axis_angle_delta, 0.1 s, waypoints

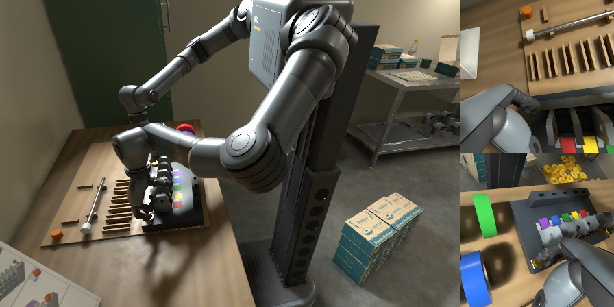R 507 -197 102, 24 -38 -89, -45 77 -45, 96, tips 17 -10 123, 29 103 124, 6 104 124, -13 41 66. L 465 111 112, -59 -27 -76, -68 -34 65, 96, tips 17 10 123, 28 -100 125, 6 -104 125, -13 -40 67. Base. Camera 394 718 673, -20 -80 -56, -97 23 2

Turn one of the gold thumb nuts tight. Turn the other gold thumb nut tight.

right position: 2.2 3.6 0.1; rotation: -0.02 -0.03 1.00 55.0; thumb: 0.0 0.0 0.0; index: 0.0 0.1 0.0; ring: 0.0 0.0 0.0
left position: 2.8 -2.2 -0.1; rotation: 0.02 -0.01 1.00 54.9; thumb: 0.0 0.0 0.0; index: 0.0 -0.3 -0.1; middle: 0.0 0.0 0.0; ring: 0.0 0.0 -0.1
base: 0.0 0.0 0.0
